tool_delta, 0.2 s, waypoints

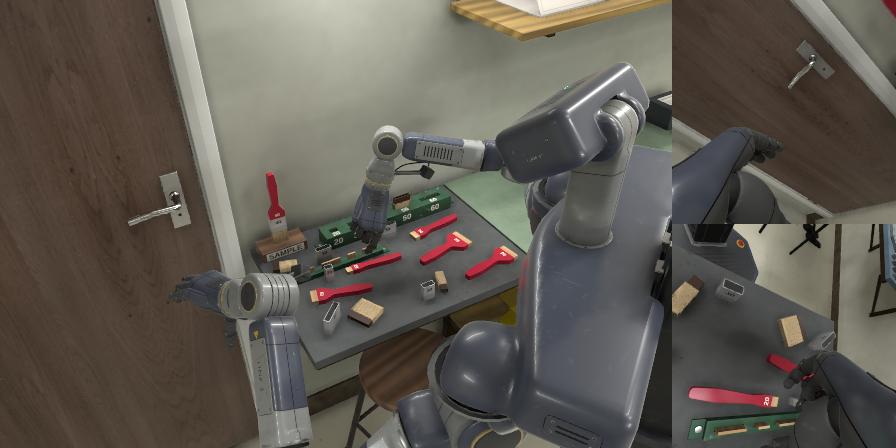R 19 855 1084, -23 90 37, -14 35 -93, 46, tips 15 5 124, 15 88 125, 6 44 74, -10 40 66, -21 39 59. L -274 729 720, -37 92 13, 63 35 -70, 96, tips 15 12 123, 21 -106 124, 4 -106 125, -13 -107 122, -28 -104 102. Base. Camera 959, -4 60 80, 100 7 0

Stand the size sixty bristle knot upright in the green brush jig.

R495542496491511468499t500500500i500500500m500500500r500500500l500500500 L501500500 B500500500
